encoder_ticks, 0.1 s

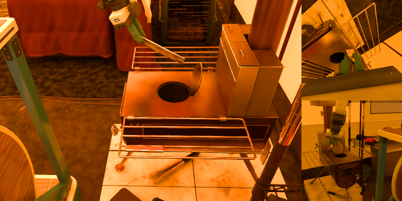R joints 56 47 116 53 -13 -2, 535 -547 681, 8 -44 -90, 94 -27 22, 15. Camera -266 -616 1087, 76 4 -65, 3 -100 -2
2686,2585,3371,2650,1901,2029,15

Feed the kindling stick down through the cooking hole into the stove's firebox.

2746,2547,3383,2558,2014,2054,0
